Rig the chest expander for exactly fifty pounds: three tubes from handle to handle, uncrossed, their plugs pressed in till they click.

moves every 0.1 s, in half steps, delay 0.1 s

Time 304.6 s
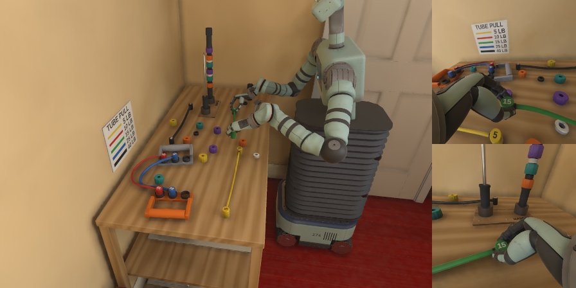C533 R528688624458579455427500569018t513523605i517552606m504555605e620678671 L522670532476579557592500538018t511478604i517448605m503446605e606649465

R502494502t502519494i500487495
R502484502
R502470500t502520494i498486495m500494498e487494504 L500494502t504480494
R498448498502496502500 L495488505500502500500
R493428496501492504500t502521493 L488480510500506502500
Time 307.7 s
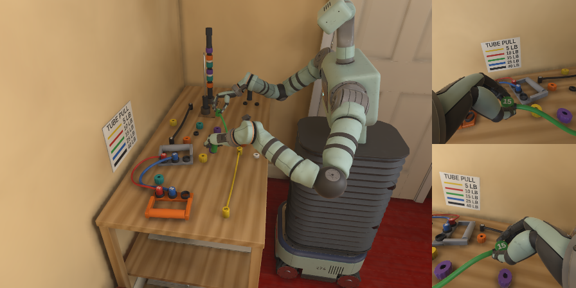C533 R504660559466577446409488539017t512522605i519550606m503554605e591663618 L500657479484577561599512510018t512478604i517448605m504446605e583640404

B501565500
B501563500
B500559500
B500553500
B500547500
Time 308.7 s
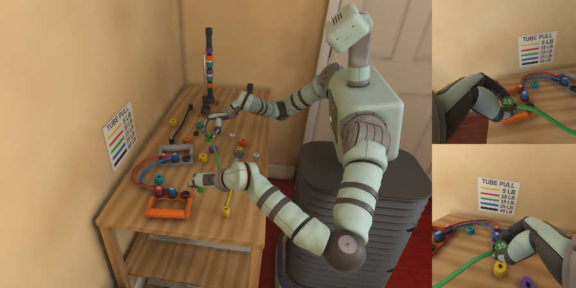C533 R495660509467577446409488539017t512522605i519550606m503554605e582663569 L491657429484577561599512510018t512478604i517448605m504446605e574640355

hold
hold
hold
R501496496
hold
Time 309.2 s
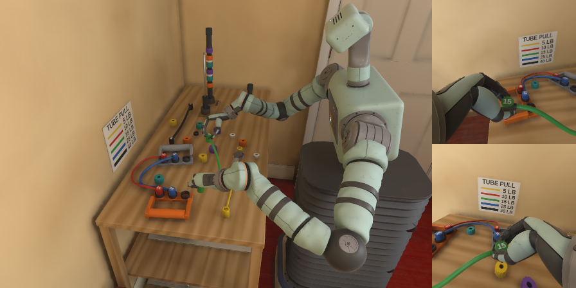C533 R495660509467577445409489539017t512522605i519550606m503554605e581663568 L491657430484578561599512510018t512478604i517448605m504446605e574640355

hold
hold
R492494511500498500500 L498494508
R480490520500496502500 L493494515500504502500
R469486531501486504500 L486492520499510504500
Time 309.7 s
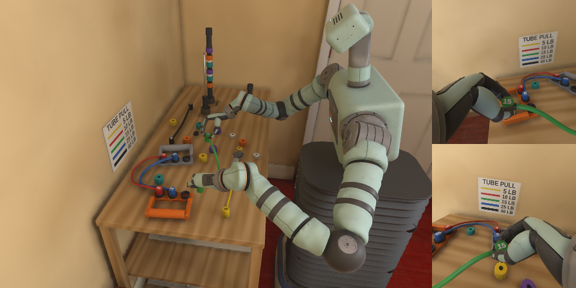C533 R492660511467577445408488538017t512522605i519550606m503554605e580662570 L490657431485577561599513509018t512478604i517448605m504446605e572641355

R460484539503476507500 L483488525498514508500
R455482542504470509500 L480488529498518510500
R456486538504470509500 L480494531500518510500
R452506525502476509500 L474516538501514506500
R449530508501484506500 L468538547499510504500
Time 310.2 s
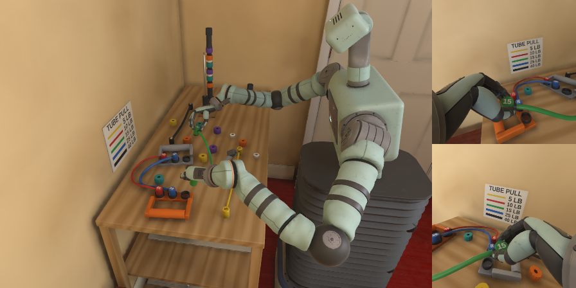C533 R480658520477577440403481513017t512523605i519550606m503554605e576651577 L483658439489577563598520494018t512478604i517448605m504446605e565643361

R460556484501492504500 L468560549499506504500
R475572464 L473574543
R484570458 L480568537
R489556463 L483554531
R495538474 L489538522
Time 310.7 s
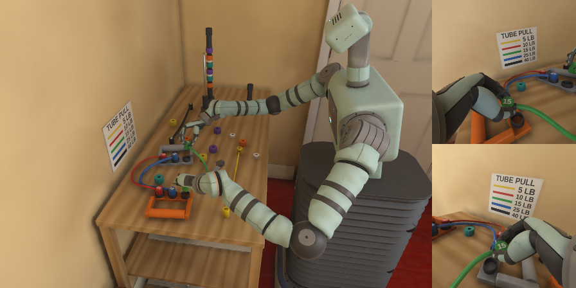C533 R471676513478577440403479509017t512523605i519550606m503554605e572656566 L475676451489577563597521491018t512478604i517448605m504446605e560654374

R497522485 L495524513
R499510494 L498508508
R502500498 L502500502
hold
hold
hold
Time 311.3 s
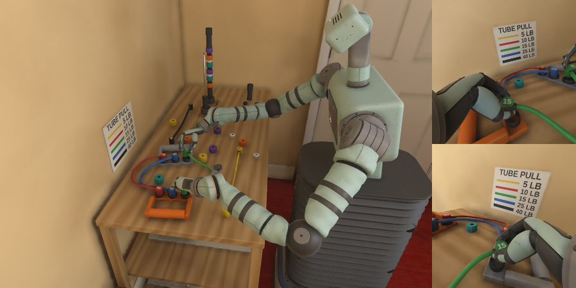C533 R471679511477577440403479510017t512523605i519550606m503554605e571657564 L474679453489577563597521491018t512478604i517448605m504446605e559656376

R504500499500500498500 L504500503
R505502497501500496500 L505502507
R505504497499500496500 L507504507
R504506499 L505506505
R504506499 L504506501
R504504499500500498500 L504504501500500498500
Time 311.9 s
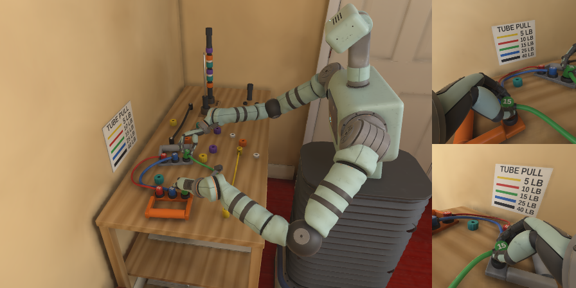C533 R471681510479577440402481510017t512523605i519550606m503554605e571657563 L475681454489577563597521491018t512478604i517448605m504446605e560658377

R504504501499500494500 L506504501499500494500
R502502500499500485500 L502502500499500485500
R498502502498500479500 L496502499498500479500
R496504501497500477500 L494502501497500477500
R494502501498500477500 L494502501497500477500
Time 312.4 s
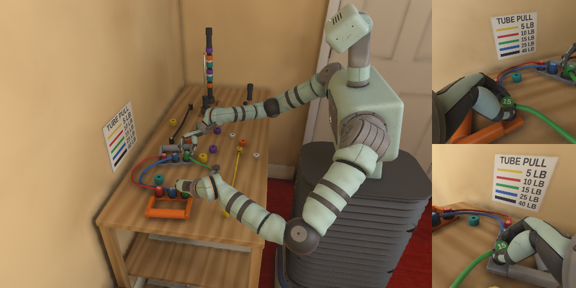C533 R471684510489578439401494510017t511523605i519550606m503555605e567653561 L475683454499578562599509491018t511478604i517448605m504446605e556654378

R496500501 L498500502t505480494m500507498
R500498500501500496500 L500500500
L502498500500500500500
hold
hold
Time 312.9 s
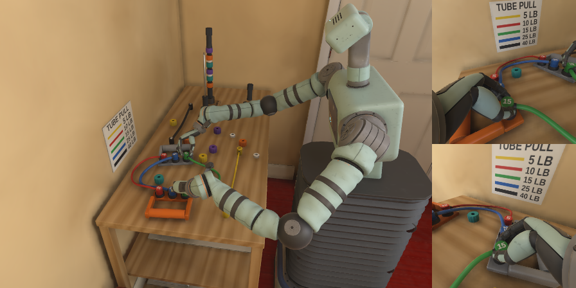C533 R470684510496579438400503510017t512523605i519550606m503554605e565651560 L474684454506579561600500490018t512478604i517448605m503446605e554653379

R504498501m501493498 Lt503485495i500511496m500505498
Rt502517495i498491497m501496499 Lt501495499i500504499m500502500
Rt501505499i499502499m501502500 Lt500501500i500499500m500499500
Rt501496499i500510499m500506500 Lt500501500
Rt501495500i500510499m500507500 Lt500502500i500498500m500498500
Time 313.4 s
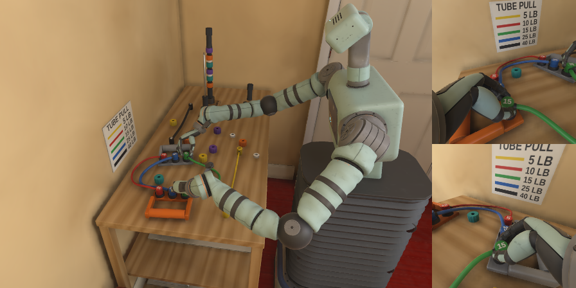C533 R470684510496579438400503510019t512523605i518553606m504556605e565651560 L474684454506579561600500490021t512479604i518446606m503445606e554653379

Rt500494500i500510500m500506500 Lt500502500i500498500m500498500
Rt500495500i500504500m500503500 Lt501505500i500493500m500494500
Rm500501500 Lt501504500
Rt501497500i500499500m500499500 Lt501501500
hold
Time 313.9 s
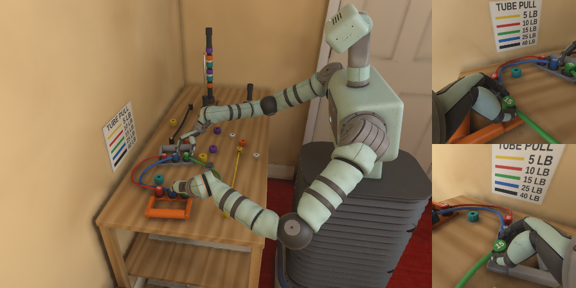C533 R470685510496579438400503510033t512516604i518562605m504562605e565651560 L474684454506579561600500490030t512484604i517440606m503441605e554653379

R502494500 L500494500m500497500
R502484500 L500486500m500496500
R502474500t500501500 L502474500
R506466501t500502500 L505466503m501496500
R510464500 L509466504m500499500
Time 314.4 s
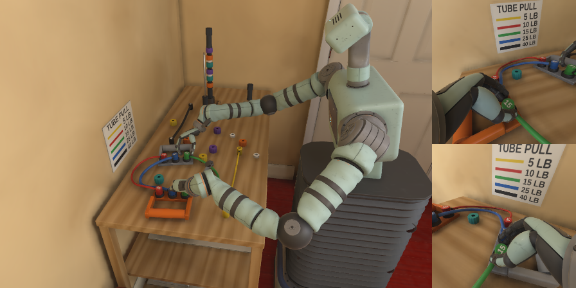C533 R470681510496579438401503510033t513516604i518561605m504561605e565650561 L474681454505579561600500491032t512483604i517439606m503438605e553651378

R517474497 L518474502m500501500
R524486495 L524486501m500502500
R524494495 L522494500
R517498497 L516498501
R510498500 L510498500
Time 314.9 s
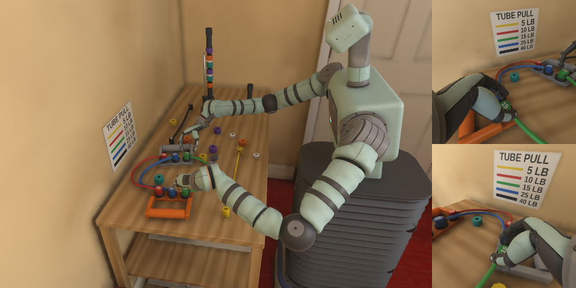C533 R475677509496579438401502510032t513517604i518561605m504561605e567651564 L478677454505579561600500491031t512483604i518439606m504438605e555650375

hold
hold
R502498500
L502498500
R504502501 L502504500
R504508503 L502508500
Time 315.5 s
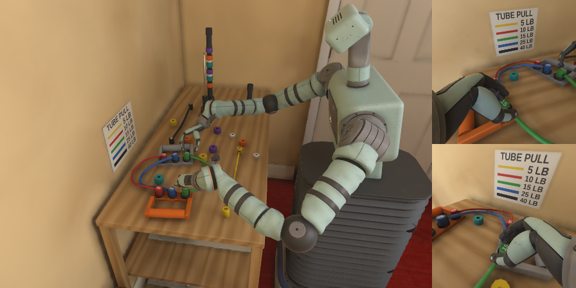C533 R475678509496579438400503510032t513517604i518561605m504561605e568652565 L479678454506579561600500490031t512483604i518439606m504439605e555650375

R504508503 L502508502
R502506500 L502506502
R500506500 L500504502
R498508500 L498506502
R498514500 L498512502
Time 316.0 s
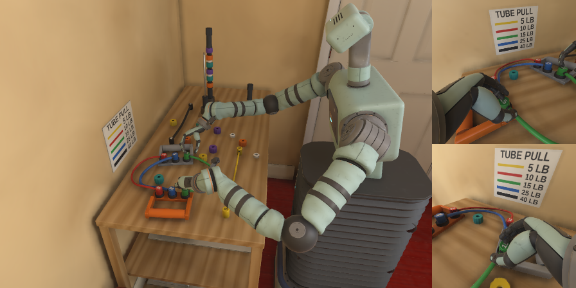C533 R475679509496579438400502510032t513517604i518561605m504561605e568652564 L479680454505579562600501490031t512483604i518439606m504438605e555651376

R500520500m499500501 L500518502
R502524500 L502522502
R500528500 L500526502m498500502
R500530500m497501502 L500528502m498500503
R500530500m496501503 L500528502
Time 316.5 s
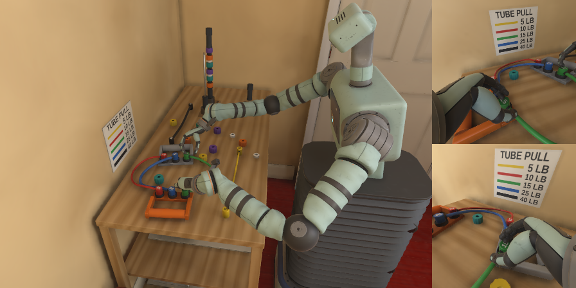C533 R475680509494578438400500510032t513517604i518561605m506561603e568653563 L478681454504578562600503491031t512483604i518439606m505440603e555652377

Rm496501504 Lm497499504
Lm497499504
Rm495501505 Lm496499505
hold
R500528500t500497500i500504500m495506505 L500524502t500503500i500497499m495495505
R500520500t500491500i500509500m494513504 L500516502t500509500i500491499m493487504
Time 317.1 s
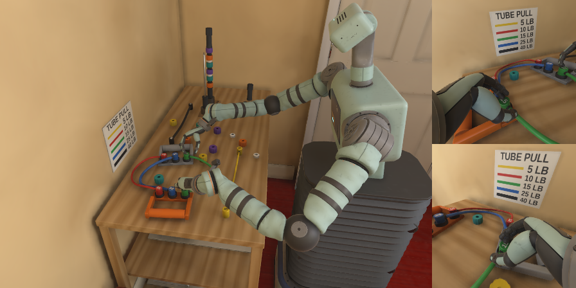C533 R475680509493578438400499510032t513517604i518562605m505561604e568653563 L478680454503578562599504491031t512483604i518439606m505439604e555653377

R500504502t500486500i500514500m493522503 L500502502t500514500i500486500m493479503
R501476504t500483500i500516500m491529501 L500474498t500517500i500483500m492471501
R504446509m492531499 L502444492m493469499
R519422518m499515498 L513422478m499486498
R541416531m505497499 L529416459m505503499
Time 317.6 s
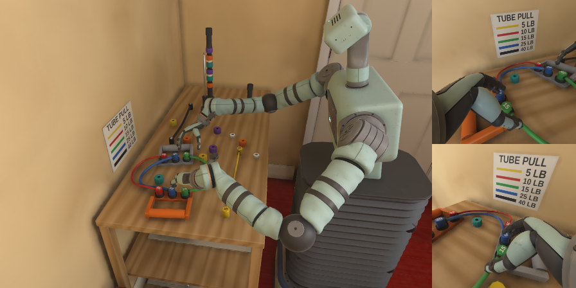C533 R476671511496579439401502510075t513499605i518580605m497591605e568649568 L478671451505579561600500491074t512501604i518420605m497409605e554646372

R551424539m507490500 L537424448m506509500
R552438545 L534436444m504508500
R542450543m502495500 L525450448
R534460535 L519460455m501502500
R525472526 L517470469e516482481
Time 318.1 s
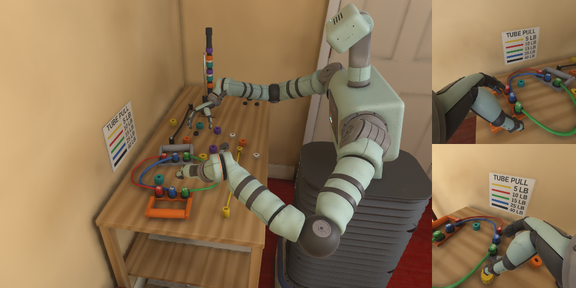C533 R488654522495579439401502510071t513498604i518580605m503581605e575644582 L486654437505579561600501491070t512502604i518420605m503419605e562633359

R517480516 L511480484
R509488508 L506490493
hold
hold
hold
hold
